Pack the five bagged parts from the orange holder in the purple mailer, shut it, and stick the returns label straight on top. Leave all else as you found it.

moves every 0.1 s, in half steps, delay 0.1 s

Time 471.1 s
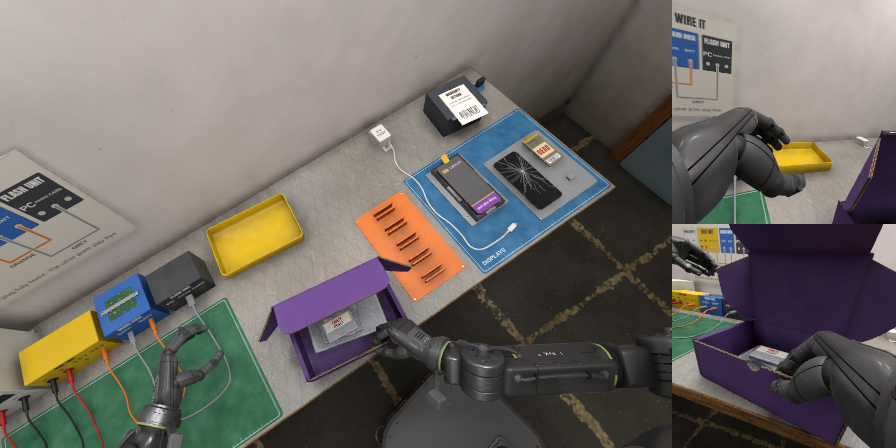C565 R501685266437576484451477584000t513535604i518546606m503544604r489540602l477542592e616656257 L426655267557554562553533422041t513487604i518434606m503433605r489433602l477431592e445610163

R474500517500490500500
R467500521500488500500
R464498524500488500500
R462496524500488500500
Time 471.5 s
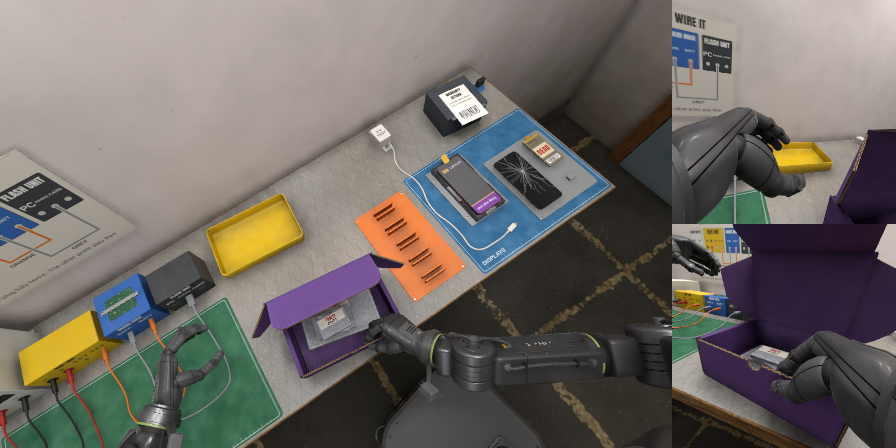C565 R497685269438576481447477581000t514535604i518546606m503544604r489540602l477542592e612656262 L426655267557554562553533422041t513487604i518434606m503433605r489433602l477431592e445610163

R463498522500488500500
R469498519500488500500
R477498514
hold
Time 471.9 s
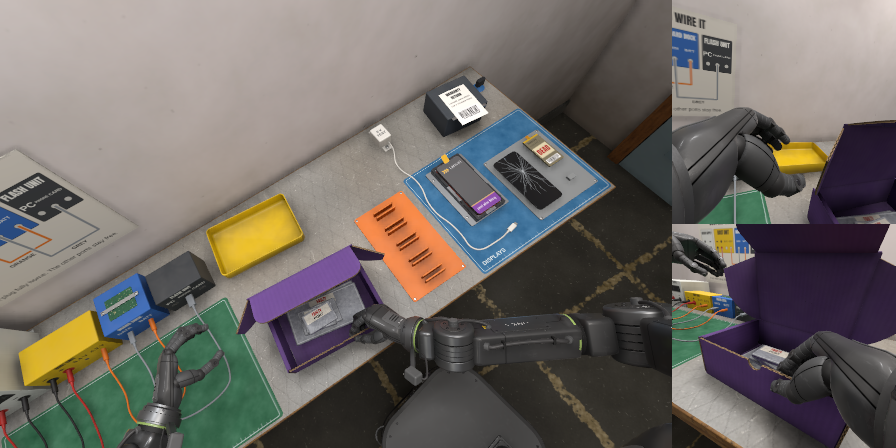C565 R490685273440576476441477577000t514535604i518546606m503543604r489540602l477542592e606655269 L426655267557554562553533422041t513487604i518434606m503433605r489433602l477431592e445610163

R499496501500498500500
R503498500
hold
Rt500517492m501498499r501498499
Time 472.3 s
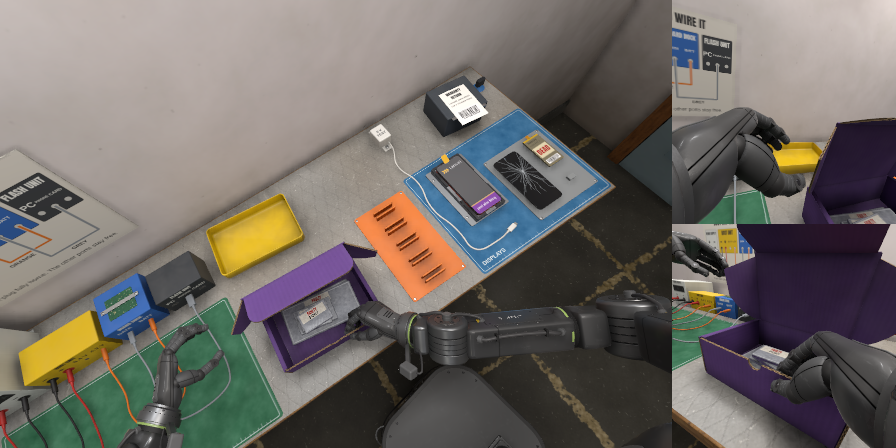C565 R488685273440576475439477576000t514535604i518546606m503543604r489540602l477542592e604655271 L426655267557554562553533422041t513487604i518434606m503433605r489433602l477431592e445610163

R503498500t500509497i499493498m500499500r500499500
Rt501500500i500501500m499500500r499500500
Rt500499500m500501500r500501500l500501500
Rt500499500i500502500m500502500r500502500l500502500
Rt500499500i500502500m500503500r500503500l500503500
Rt500497500i500503500m500504500r500504500l500504500
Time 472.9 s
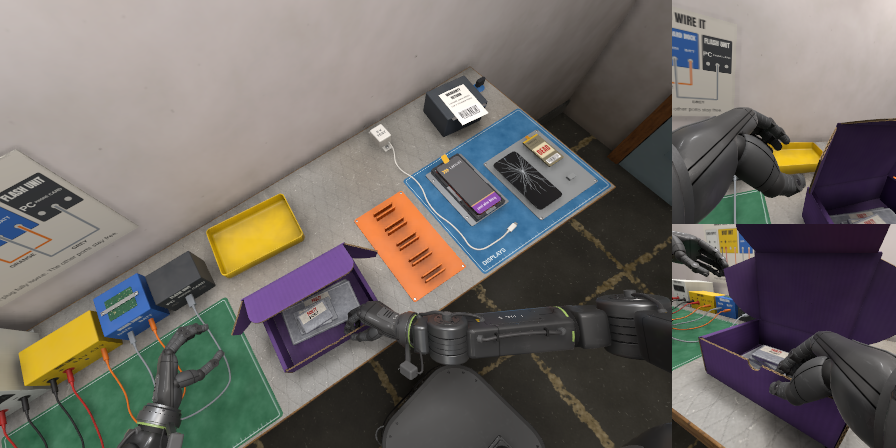C565 R488685274440576475439477576002t514532605i518548606m503545604r489541602l477543592e604655272 L426655267557554562553533422041t513487604i518434606m503433605r489433602l477431592e445610163

Rt499491500i500508500m500509501r500515501l500513500
Rt499486500i500513500m500514501r499518501l499518500
Rt499483500i500515500m500516501r500520500l499516500
Rt500488500m500512500l500513500
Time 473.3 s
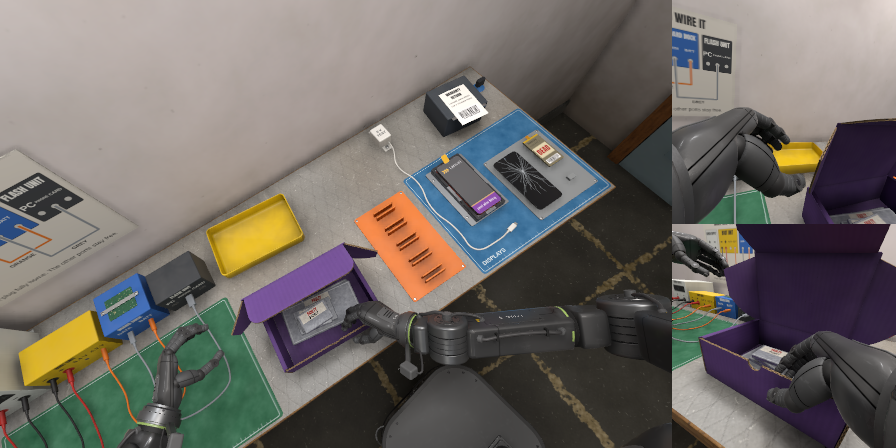C565 R488685274440576475439477576024t513521605i518559606m503557605r488557603l476558592e604655272 L426655267557554562553533422041t513487604i518434606m503433605r489433602l477431592e445610163

Rl501508499
hold
hold
Rl500501500
hold
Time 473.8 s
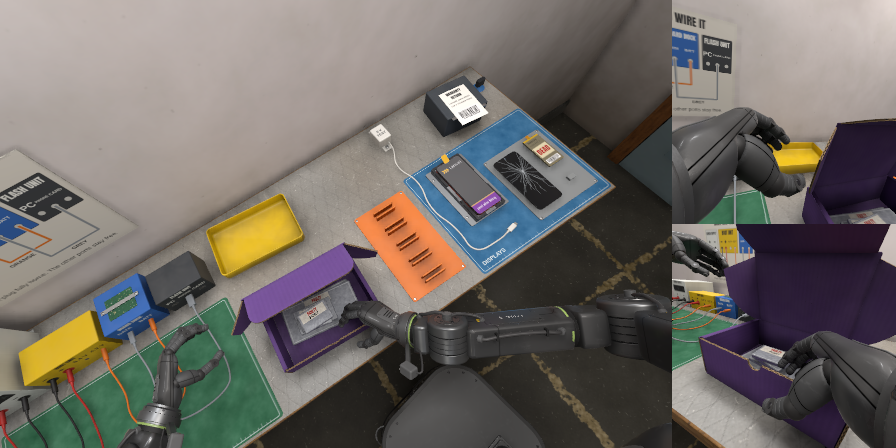C565 R488685274440576475439477576042t513512605i518566606m503566605r489567602l477569591e604655272 L426655267557554562553533422041t513487604i518434606m503433605r489433602l477431592e445610163

hold
R506488500500500503500 L501496510499502499500
R508472503499502504500e508496509 L500494523496504499500
R524456516497506508500e525492514 L498492538494506497500
R543444533496510510500 L499494548493508496500
R564440552496512513500 L499492548493508496500
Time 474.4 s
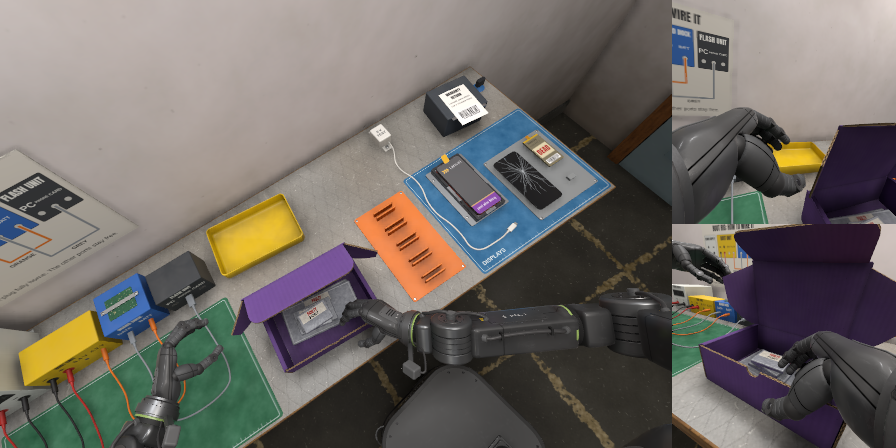C565 R489681274438575475441477577042t513512605i518566606m503566605r489567602l477569592e606654273 L425655270559555559552531420041t513487604i518434606m503433605r489433602l477431592e444610167

R580442565494512514500 L499492545493506499500
R587446572493512515500 L500492531494504500500
R587448577493512515500 L501496516497502500500
R573450586493514515500e573448529
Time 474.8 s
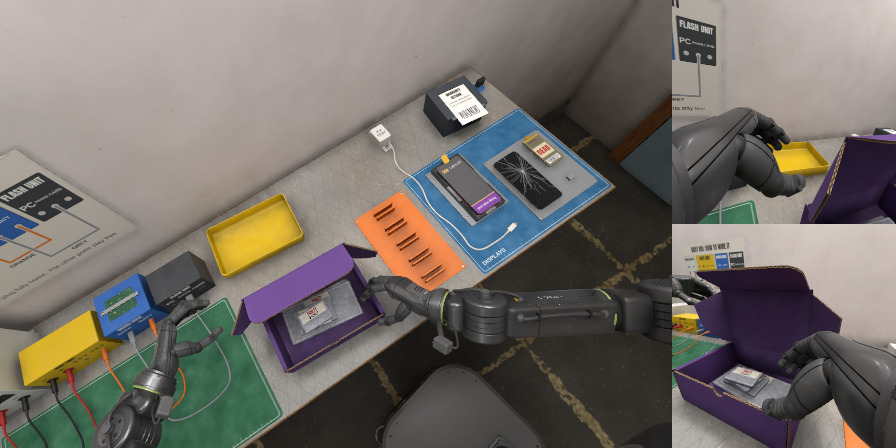C565 R502671285431569478449475582042t513512605i518567606m503566605r489567602l477569592e620649276 L425654278563556554549526417041t513487604i518434606m503433605r489433602l477431592e443609176

R555448597494514517500
R530450605494514517500
R506452612494514517500
R480456603494510514500
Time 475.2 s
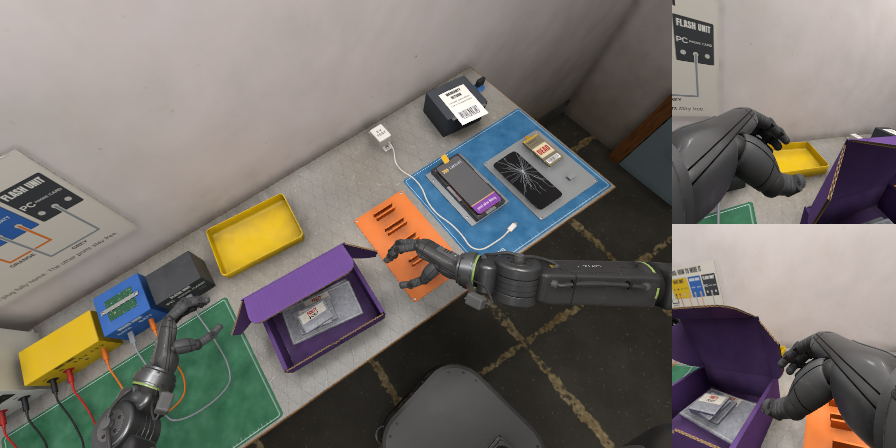C565 R512661302423561481458474587042t513512605i518567606m503566605r489567602l477569592e631640282 L425653279563556554549526417041t513487604i518434606m503433605r489433602l477431592e443608177

R458462589497502508500
R450472560499494504500
R452482533501488499500
R466490514501490499500
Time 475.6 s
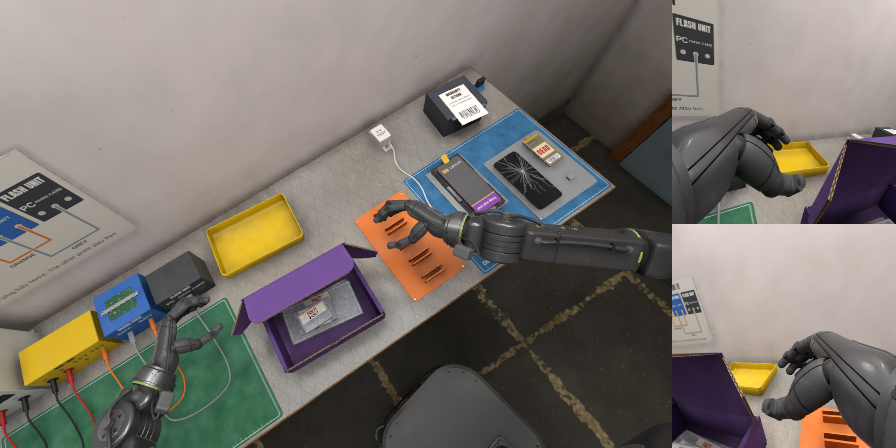C565 R506655318419555481461474589042t513512605i518567606m503566605r489567602l477569592e625637292 L425654279563556554549526417041t513487604i518434606m503433605r489433602l477431592e443608177

R483496503
hold
hold
R501498499
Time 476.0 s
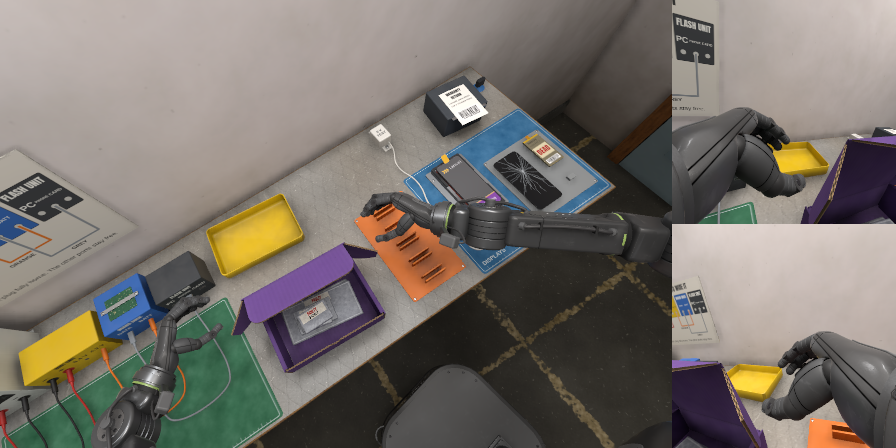C565 R501654320420556477457474587042t513512605i518567606m503566605r489567602l477569592e621635296 L425654279563556554549526417041t513487604i518434606m503433605r489433602l477431592e443608177

hold
R494498494501498499500 L508498503499502501500
R483500486503492497500 L521498507500506503500
R473500478504488496500 L535498510500512506500
